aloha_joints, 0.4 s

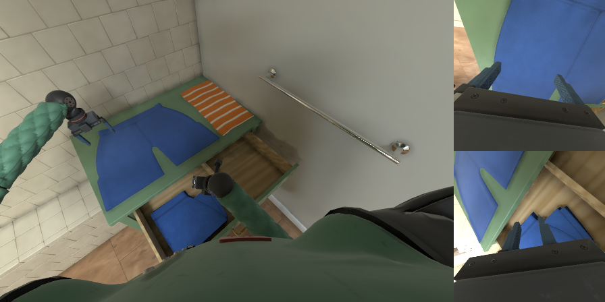R joints -12 13 -36 132 3 -76 50, 464 38 892, 50 39 -78, -6 -88 -47, 36. L joints 37 51 -39 88 68 -94 43, 777 471 941, -6 -14 -99, 35 -93 11, 110. Torso joints 858. Base. Camera 129 -10 1605, 55 -12 -83, -21 -98 0
[0.644, 0.895, -0.677, 1.539, 1.193, -1.635, 0.744, 1.00, -0.208, 0.220, -0.626, 2.302, 0.044, -1.318, 0.867, 0.32, 0.858, 0.000, 0.000, 0.000]

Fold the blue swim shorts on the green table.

[0.811, 0.895, -0.911, 1.426, 1.263, -1.534, 0.751, 1.00, -0.209, 0.221, -0.626, 2.301, 0.044, -1.316, 0.867, 0.32, 0.859, 0.000, 0.000, 0.000]
